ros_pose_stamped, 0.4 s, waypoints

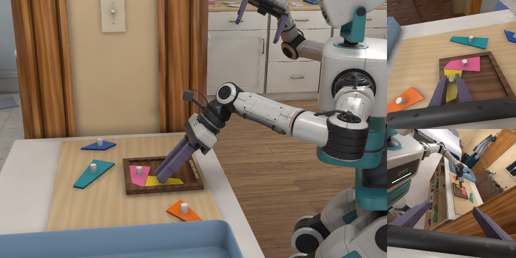R 366 -91 1134, 6 85 -52, 88 20 43, 128. L 487 499 862, 60 30 -75, 44 -90 0, 24. Base. Camera 79 1603 1427, 27 -90 -35, -96 -29 1
right_pose: {position: {x: 0.3658, y: -0.0906, z: 1.1341}, orientation: {x: -0.460, y: -0.741, z: -0.433, w: 0.228}}
right_gripper: {position: 0.1280}
left_pose: {position: {x: 0.4873, y: 0.4993, z: 0.8617}, orientation: {x: -0.910, y: -0.212, z: -0.346, w: 0.083}}
left_gripper: {position: 0.0243}
base: {forward: 0.0000, left: 0.0000, turn_left: 0.000}

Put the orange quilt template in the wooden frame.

left_pose: {position: {x: 0.4829, y: 0.4984, z: 0.8717}, orientation: {x: -0.910, y: -0.212, z: -0.346, w: 0.083}}
left_gripper: {position: 0.0299}
